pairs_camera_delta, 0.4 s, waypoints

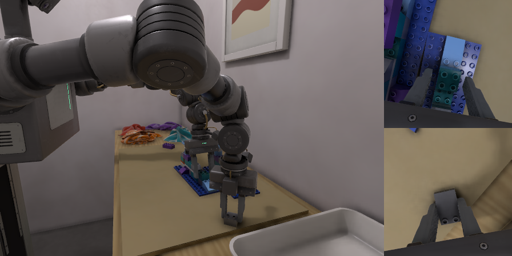R 104 224 543, 1 98 21, 92 7 -39, 31. L 41 158 732, 8 100 1, -92 8 -39, 49. Base. Camera 361, -1 -98 -20

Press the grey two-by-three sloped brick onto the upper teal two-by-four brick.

R: position x=-8 y=-44 z=+18 rotation rx=-0.1 ry=+3.4 rz=+1.2 grip=-31 | L: position x=-4 y=-70 z=-6 rotation rx=+0.0 ry=-0.9 rz=-0.2
